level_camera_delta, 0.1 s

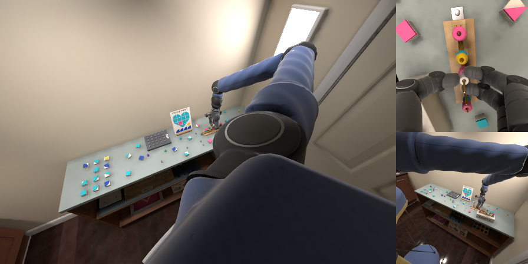R 132 823 796, 1 100 0, -27 1 96, 3, tips 0 -15 159, 15 11 160, -15 10 160. Base. Head -58 48. Camera 877, 0 75 66, 100 0 0

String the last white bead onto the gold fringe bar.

R500511500500500500497t500501499i500499499m500499500
